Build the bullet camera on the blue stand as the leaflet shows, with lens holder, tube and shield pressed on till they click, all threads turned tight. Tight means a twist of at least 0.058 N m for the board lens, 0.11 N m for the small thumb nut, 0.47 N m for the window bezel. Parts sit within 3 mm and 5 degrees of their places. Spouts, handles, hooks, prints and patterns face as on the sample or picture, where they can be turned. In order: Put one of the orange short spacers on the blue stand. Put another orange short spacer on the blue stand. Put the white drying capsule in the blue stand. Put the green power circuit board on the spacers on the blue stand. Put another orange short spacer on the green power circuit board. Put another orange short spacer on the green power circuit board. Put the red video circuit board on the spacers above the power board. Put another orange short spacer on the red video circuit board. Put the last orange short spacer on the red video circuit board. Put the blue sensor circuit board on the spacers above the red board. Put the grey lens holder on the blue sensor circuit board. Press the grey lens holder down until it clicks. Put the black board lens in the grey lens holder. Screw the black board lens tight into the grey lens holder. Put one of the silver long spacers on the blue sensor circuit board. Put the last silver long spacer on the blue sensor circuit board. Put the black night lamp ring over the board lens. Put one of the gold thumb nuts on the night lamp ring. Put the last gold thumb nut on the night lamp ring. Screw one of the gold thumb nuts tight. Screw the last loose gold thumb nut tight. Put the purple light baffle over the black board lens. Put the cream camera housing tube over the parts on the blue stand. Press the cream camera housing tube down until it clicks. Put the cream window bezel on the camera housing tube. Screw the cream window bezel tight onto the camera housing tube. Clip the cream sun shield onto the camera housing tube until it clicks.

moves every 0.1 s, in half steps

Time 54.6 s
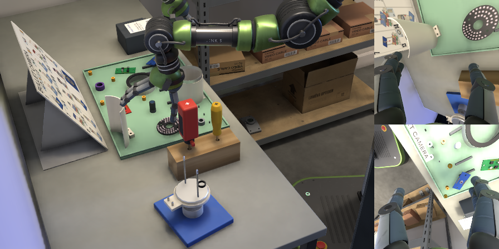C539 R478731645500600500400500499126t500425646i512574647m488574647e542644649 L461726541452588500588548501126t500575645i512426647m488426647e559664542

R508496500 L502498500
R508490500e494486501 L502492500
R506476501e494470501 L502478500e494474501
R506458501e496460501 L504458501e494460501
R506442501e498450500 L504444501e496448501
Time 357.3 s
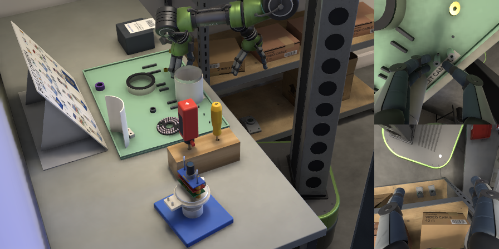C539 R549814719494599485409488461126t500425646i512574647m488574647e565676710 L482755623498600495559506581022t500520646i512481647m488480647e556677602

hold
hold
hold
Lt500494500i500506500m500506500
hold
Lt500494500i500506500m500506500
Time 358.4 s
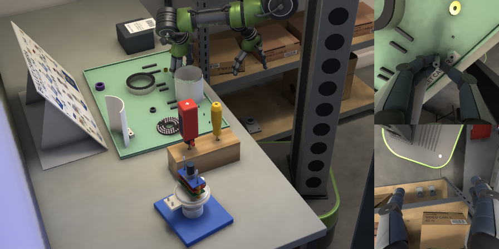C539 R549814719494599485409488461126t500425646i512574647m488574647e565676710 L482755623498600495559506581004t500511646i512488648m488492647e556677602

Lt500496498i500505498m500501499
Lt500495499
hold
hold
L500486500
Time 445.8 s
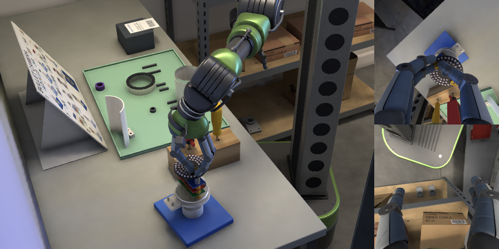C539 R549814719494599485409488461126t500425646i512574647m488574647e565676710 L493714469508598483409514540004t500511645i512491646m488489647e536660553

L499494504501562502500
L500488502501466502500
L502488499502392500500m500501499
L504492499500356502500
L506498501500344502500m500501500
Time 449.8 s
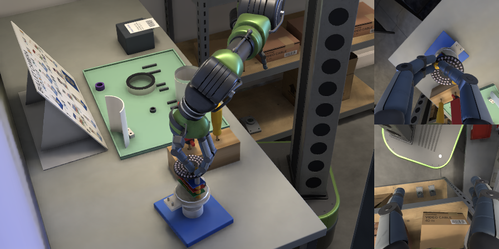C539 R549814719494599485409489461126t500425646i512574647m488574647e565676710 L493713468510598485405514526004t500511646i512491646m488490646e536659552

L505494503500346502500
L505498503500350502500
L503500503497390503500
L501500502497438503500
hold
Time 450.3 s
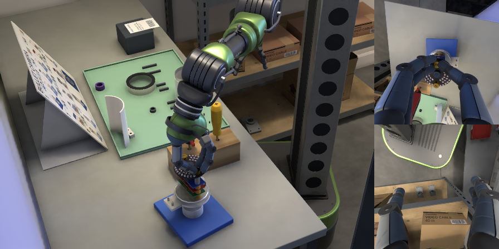C539 R549814719494599485409488461126t500425646i512574647m488574647e565676710 L494713469517598496414513450003t500511646i512491646m488490646e536663558

hold
hold
hold
L501502502500498500500
L500506500500504500500
L498508500500546498500
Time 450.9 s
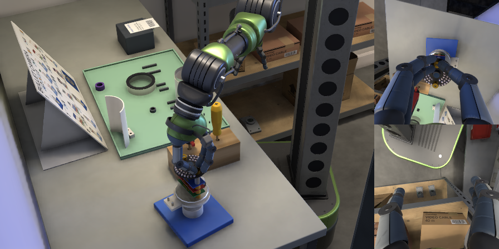C539 R549814719494599485409488461126t500425646i512574647m488574647e565676710 L494713469517598496415513449003t500511645i512491646m488490646e536663558

L498508501500596498500
L497506503500634500500m500500501
L499504506500654502500
L499502506501660502500
L499498506501646502500
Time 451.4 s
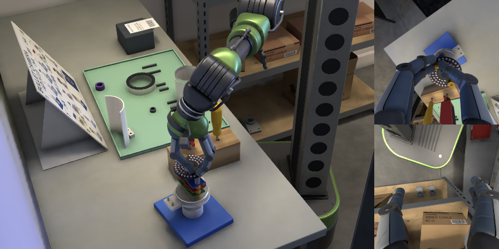C539 R549814719494599485409488461126t500425646i512574647m488574647e565676710 L493714469510598483405514528004t500511646i512491646m488489647e536660553

L499494504501562502500
L501488502501466502500
L504488501501392502500
L504490499500358502500
L504498501500346502500m500501499
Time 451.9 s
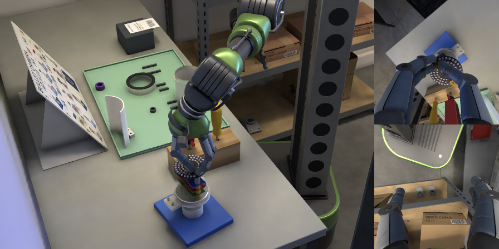C539 R549814719494599485409488461126t500425646i512574647m488574647e565676710 L493713468512598486402514515004t500511646i512491646m488490647e537661554

L504508501500358502500
L501510502500440502500
L498508501500534502500
L497506503500610500500
L499504506500646502500
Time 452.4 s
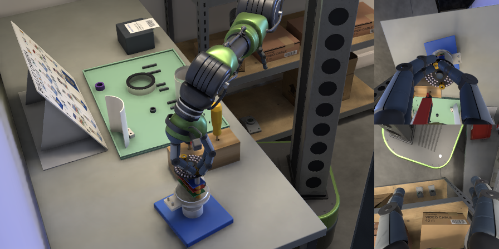C539 R549814719494599485409488461126t500425646i512574647m488574647e565676710 L493714468516598490402514485004t500511645i512491646m488490646e536662556

L498502508500658502500
L498498508501646502500
L499494506501564502500m500500501
L501488502501470502500
L504488501501394502500
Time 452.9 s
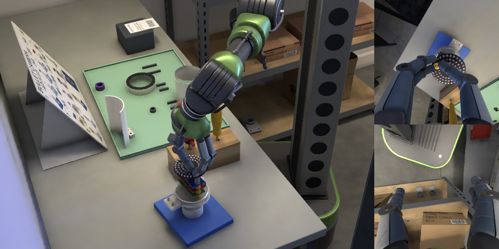C539 R549814719494599485409488461126t500425646i512574647m488574647e565676710 L493714468506598482414514549004t500511646i512491646m488490647e536658550

L504490501500358502500
L504498501500344502500
L503508503499358504500
L501510502499440504500
L497508503500536502500
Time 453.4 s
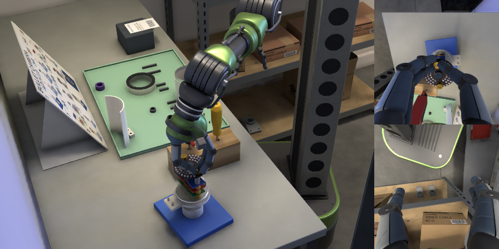C539 R549814719494599485409488461126t500425646i512574647m488574647e565676710 L494714468517598494408513463004t500511645i512491646m488490647e536662557

L497506503500610500500m500500499
L497504505500646500500m500501499
L498502508500658502500
L498498508501646502500
L499492506501564502500
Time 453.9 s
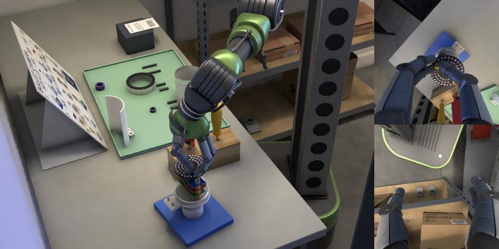C539 R549814719494599485409488461126t500425646i512574647m488574647e565676710 L493714469507598482412515546004t500511645i512491646m488489646e536659551

L501488502501470502500m500501500
L504488501501394502500
L504492501501358502500
L506498501500344502500
L503508503499358504500
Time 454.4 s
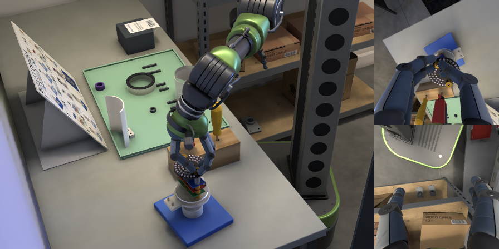C539 R549814719494599485409488461126t500425646i512574647m488574647e565676710 L494713468515598489401514493004t500511646i512491646m488490646e536661555

L501510502497440503500
L497508503500536502500
L497506503500610500500
L499504506500646500500
L499502506500658502500
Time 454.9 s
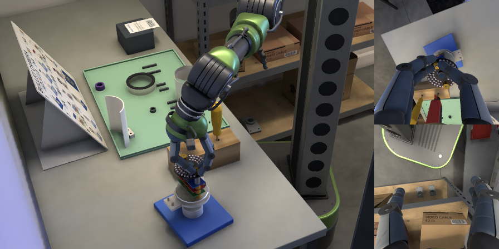C539 R549814719494599485409488461126t500425646i512574647m488574647e565676710 L493714468514598486401514506004t500511645i512491646m488490646e536661554

L498498508501646502500
L499494506501564502500
L501488502501470502500
L504488501501394502500
L504490501501358502500
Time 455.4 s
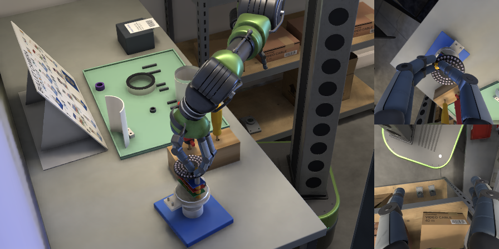C539 R549814719494599485409489461126t500425646i512574647m488574647e565676710 L493713468509598483407514534004t500511646i512491646m488490646e536660552

L505494503500346502500
L505498503500350502500
L503500503497390503500
L502500500497438503500
hold
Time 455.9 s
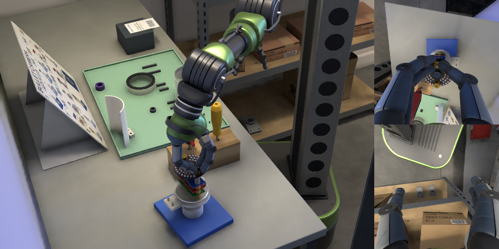C539 R549814719494599485409488461126t500425646i512574647m488574647e565676710 L494713468518598496414513450003t500511646i512491646m488490646e536663558

L501498502
hold
hold
hold
L501502502500496500500
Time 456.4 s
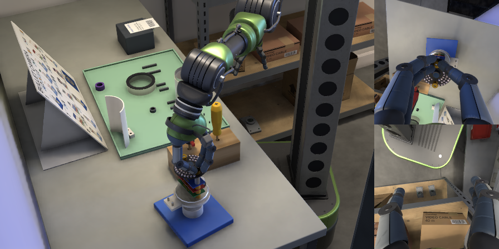C539 R549814719494599485409488461126t500425646i512574647m488574647e565676710 L494713469518598496416513447003t500511646i512491646m488490646e536663558

L501508502500500500500
L500510502500542500500
L499508504500592500500
L499506504500634500500
L497504505500652500500
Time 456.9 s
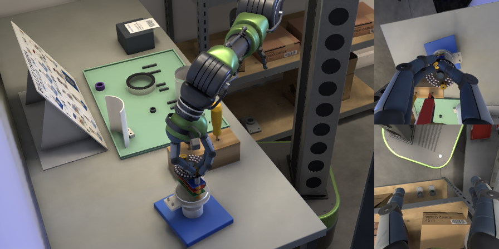C539 R549814719494599485409488461126t500425646i512574647m488574647e565676710 L493714469515598488401514492004t500512646i512491646m488490646e536662556

L497502505502660500500
L499500506501646502500m500500501
L499494504501564502500
L501488502501468502500
L504488501501392502500
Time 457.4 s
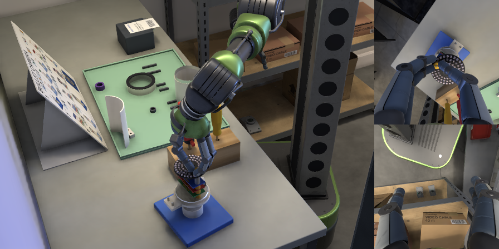C539 R549814719494599485409488461126t500425646i512574647m488574647e565676710 L493713469508598483409514540004t500511646i512491646m488490647e536659551

L504492499500356502500
L506500501500344502500m500500499
L504508501498358501500
L501510502500440502500
L498508501500536502500
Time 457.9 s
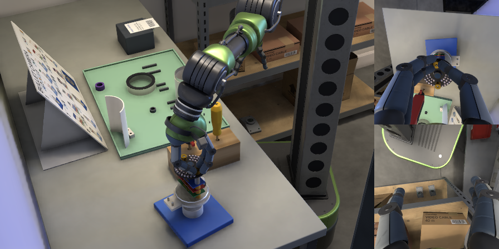C539 R549814719494599485409488461126t500425646i512574647m488574647e565676710 L493714469517598494409514461004t500511645i512491646m488489647e536662557

L499506504500610502500
L499504506500646502500m500501500
L498502508500658502500
L498498508501646502500
L499492506501564502500m500501500
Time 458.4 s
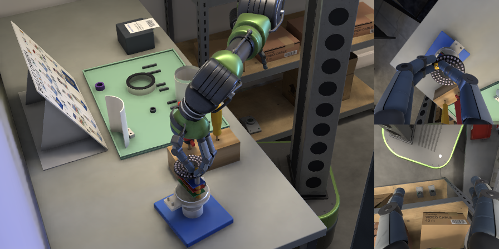C539 R549814719494599485409488461126t500425646i512574647m488574647e565676710 L493714469506598482414514550005t500511646i512491646m488489647e536659551

L501488502501468502500m500502500
L504488501501394502500
L504492501500358502500
L505500503500346502500m500501500
L503506503500358502500m500499500
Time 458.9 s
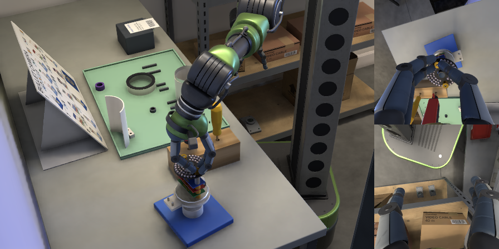C539 R549814719494599485409488461126t500425646i512574647m488574647e565676710 L494713469517598491403514479003t500511646i512491646m488491647e536662556

L501510502500440502500m500499500
L498508501500536502500
L499508504500610502500
L499504506500644502500
L499502506500658502500
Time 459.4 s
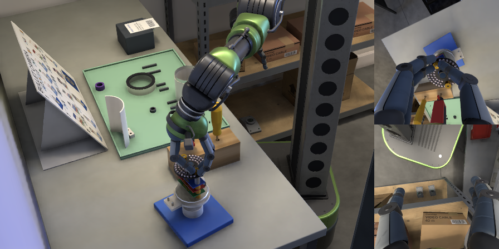C539 R549814719494599485409488461126t500425646i512574647m488574647e565676710 L493714469512598485402514513004t500511645i512491646m488490646e536661555

L498500508501646502500
L499494504501564502500
L501488502501468502500
L504488501501394502500m500501500
L504492501500358502500
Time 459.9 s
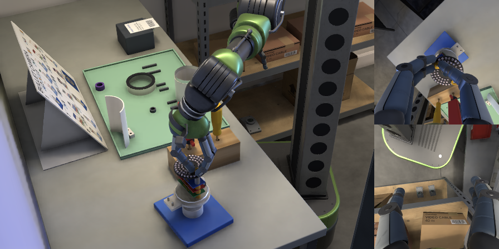C539 R549814719494599485409489461126t500425646i512574647m488574647e565676710 L493713468511598485403514521004t500511646i512491646m488490647e536660552

L505500503500346502500
L503506503500358502500
L501510502499440504500
L498508501500536502500
L499506504500610500500
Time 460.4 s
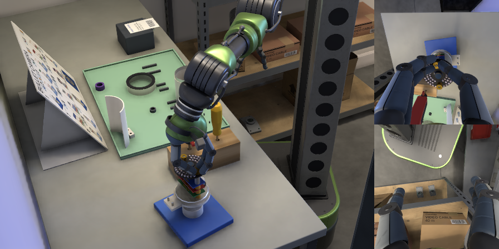C539 R549814719494599485409488461126t500425646i512574647m488574647e565676710 L493714468516598492405514473003t500511645i512491646m488490647e536662557

L499504506500646500500
L498502508500658502500
L498500508501646502500
L499494506501564502500
L501488502501468502500
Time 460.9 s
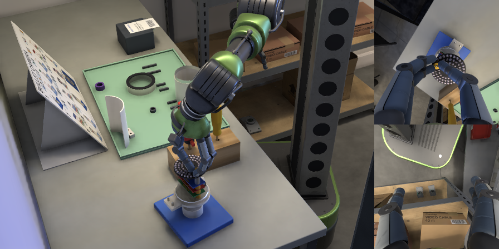C539 R549814719494599485409488461126t500425646i512574647m488574647e565676710 L493714469506598482415514551004t500511645i512491646m488490647e536658550

L502488500501394502500
L504490501501358502500
L505496503500346502500
L507500504499350504500
L503500503497390503500
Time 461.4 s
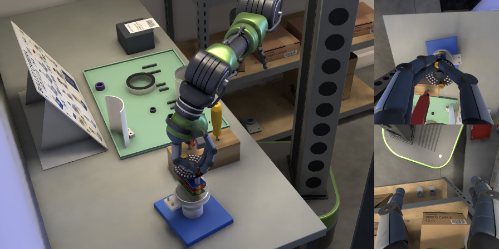C539 R549814719494599485409488461126t500425646i512574647m488574647e565676710 L494713469518598495409514460003t500511646i512491646m488490647e536662557

L502498500497438503500
hold
L501498502
hold
hold
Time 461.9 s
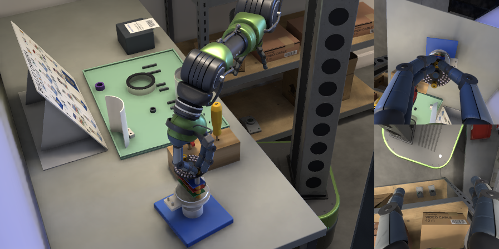C539 R549814719494599485409488461126t500425646i512574647m488574647e565676710 L494713469517598497418513444003t500511646i512491646m488490647e536663558

hold
L501504502500496500500
L501508502500500500500
L500510502500542498500
L499508504500594498500
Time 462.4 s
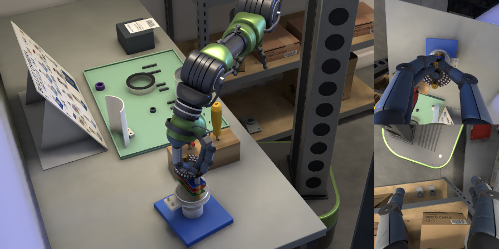C539 R549814719494599485409488461126t500425646i512574647m488574647e565676710 L494714469518598495413513453003t500511645i512491646m488490646e535663558

L497506503500634500500
L497506505501652502500
L497504505501660502500m500499500
L499500506501646502500
L499494504501564502500
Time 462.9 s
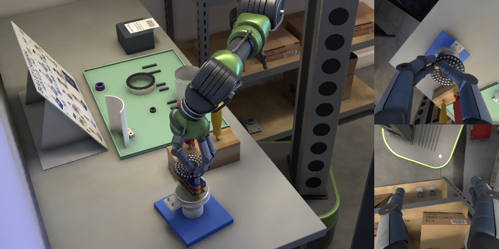C539 R549814719494599485409488461126t500425646i512574647m488574647e565676710 L493714469506598482413514547004t500511645i512491646m488489646e536659551

L501488502501466502500
L504488501501392502500m500501500
L506492501500356502500
L506500501500346502500
L504506501498358501500
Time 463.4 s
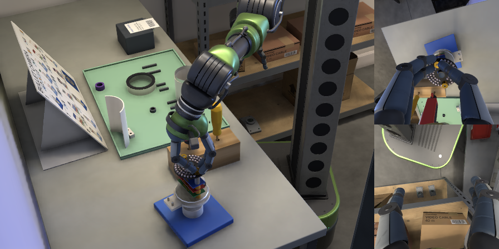C539 R549814719494599485409488461126t500425646i512574647m488574647e565676710 L494713469517598492404514475004t500511646i512491646m488490646e536662556

L500510502498440501500
L498510501498536501500
L499508504500610500500
L499504504500644500500
L499502506501658502500
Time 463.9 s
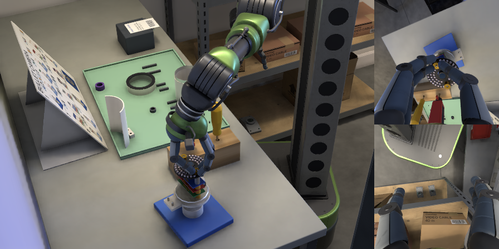C539 R549814719494599485409488461126t500425646i512574647m488574647e565676710 L493714469513598486402515509004t500512646i512491646m488489646e536661555

L498498508501646502500
L499492506501564504500
L501488502501468502500m500501500
L504488501501394502500
L504492501501358502500
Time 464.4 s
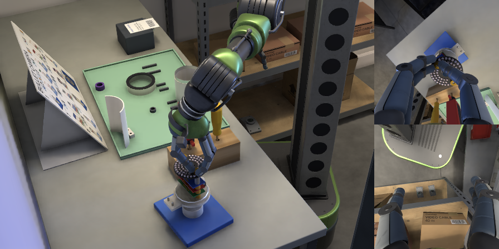C539 R549814719494599485409488461126t500425646i512574647m488574647e565676710 L493713468512598485403514518004t500511646i512491646m488490647e536660553

L505500503500346502500
L503506503500358502500
L501510502498440501500
L498510501498536501500
L497508503500610502500
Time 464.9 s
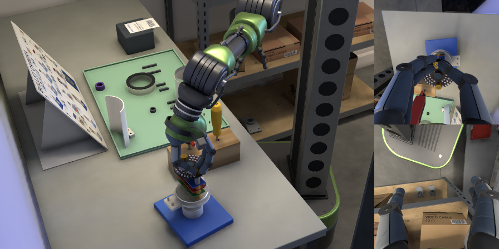C539 R549814719494599485409488461126t500425646i512574647m488574647e565676710 L493714468517598492406514470003t500511645i512491646m488490647e536663557

L499504506500646502500
L499502506501658502500
L499500506501646502500
L499494504501564502500
L501490504501468502500
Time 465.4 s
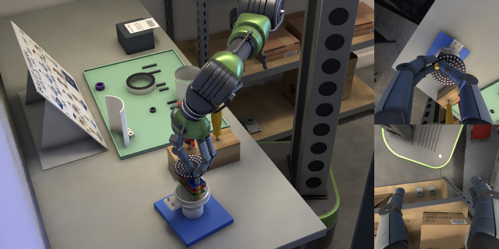C539 R549814719494599485409488461126t500425646i512574647m488574647e565676710 L493714468506598482413514548004t500511645i512491646m488490647e536658550

L503488503501394502500
L504492501501358502500
L505500503500346502500
L503506503500358502500
L501510502498440501500
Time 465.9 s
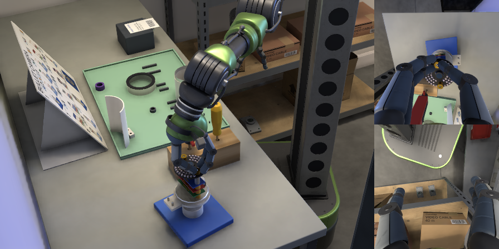C539 R549814719494599485409488461126t500425646i512574647m488574647e565676710 L494714469518598495410514459003t500511645i512491646m488490647e536662557

L498508501500536502500
L497508503500610502500
L499504506500646502500
L498502508500658502500
L498500508501646502500
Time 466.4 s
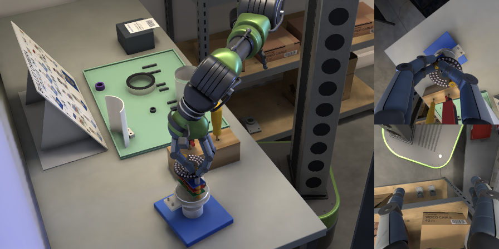C539 R549814719494599485409488461126t500425646i512574647m488574647e565676710 L493714469510598483406515531004t500511645i512491646m488490646e536661554

L499494504501564502500
L501490502501468502500
L504490501501394502500
L504490501501358502500
L505494503500346502500
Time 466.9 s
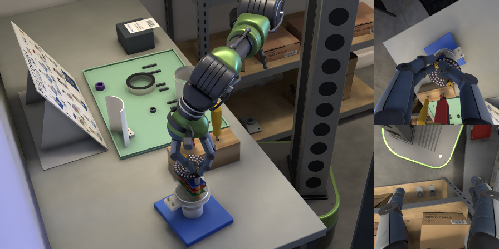C539 R549814719494599485409488461126t500425646i512574647m488574647e565676710 L494713468514598488401514497004t500511646i512491646m488490646e537661554

L505498503500350502500
L503500503497390503500
L501500502497438503500
L501500502
hold
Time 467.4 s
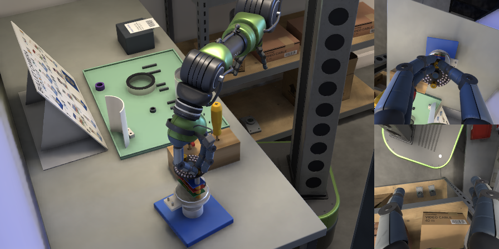C539 R549814719494599485409488461126t500425646i512574647m488574647e565676710 L494713469518598497420513442004t500511646i512491646m488490646e535663558

hold
hold
L501502502500498500500
L500506502500506500500
L498508501500546498500
L497508503500596498500
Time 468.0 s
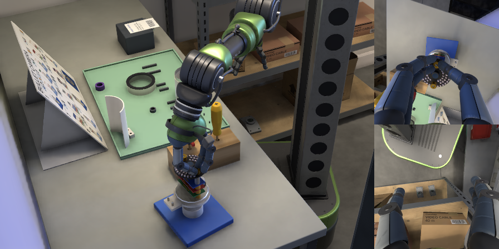C539 R549814719494599485409488461126t500425646i512574647m488574647e565676710 L494714469518598496417513446003t500511645i512491646m488490646e535663558

L497506503500634500500
L497504505502652500500
L499502506501660502500
L499500506501646502500
L499494504501564504500
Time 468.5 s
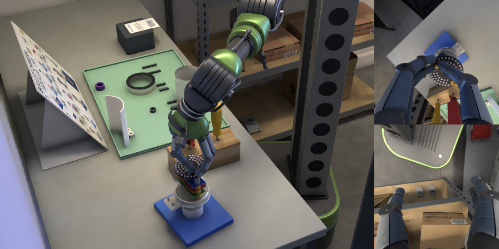C539 R549814719494599485409488461126t500425646i512574647m488574647e565676710 L493714469508598483409514539004t500511645i512491646m488490646e536659552

L501490502501466502500
L504488501501392502500
L504492499500356500500
L506500501500344502500
L504506501498358501500
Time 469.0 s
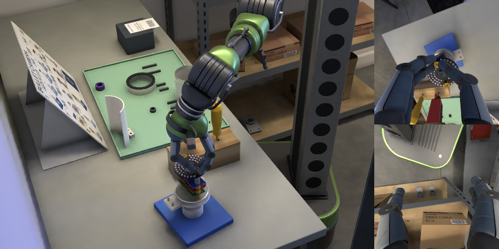C539 R549814719494599485409488461126t500425646i512574647m488574647e565676710 L494713469516598490402514484004t500511646i512491646m488490646e536662556

L501510502497440503500
L498508501498536501500
L499506504500610500500
L499504506500644500500
L499502506501658502500
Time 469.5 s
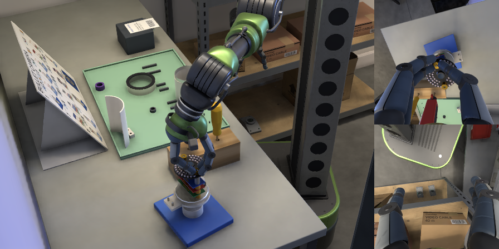C539 R549814719494599485409488461126t500425646i512574647m488574647e565676710 L493714469515598488401515497004t500511645i512491646m488490647e536661555

L498500508501646502500
L499494506501564502500
L501488502501470502500
L504488501501394502500
L504492501500358502500
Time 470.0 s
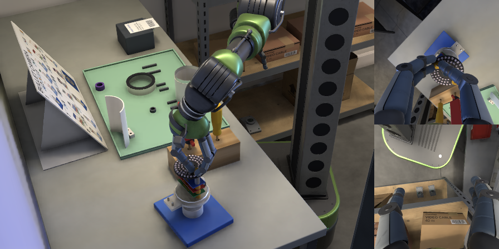C539 R549814719494599485409488461126t500425646i512574647m488574647e565676710 L493713468510598484405514526004t500511646i512491646m488490647e536660553

L505500503500346502500
L503506503499358504500
L500510502499440504500
L498510501500534502500
L497508503500610500500
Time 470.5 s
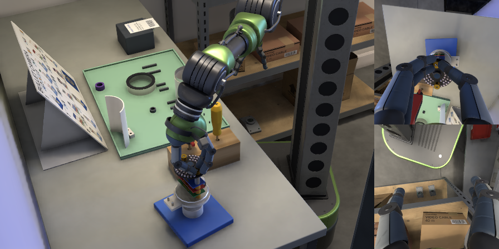C539 R549814719494599485409488461126t500425646i512574647m488574647e565676710 L493714469517598494409513461004t500511645i512491646m488490647e536662557

L499504506500646500500
L499502506500658502500
L498500508501646504500
L499494504501564504500
L501488502501468502500
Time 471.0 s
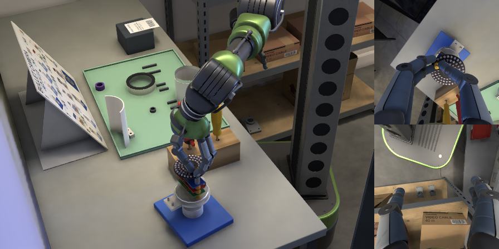C539 R549814719494599485409488461126t500425646i512574647m488574647e565676710 L493714469506598482413514548004t500511645i512491646m488490647e536659551

L504488501501394502500
L504492501500358502500
L505500503500346502500
L503506503500358502500
L500510502500440502500
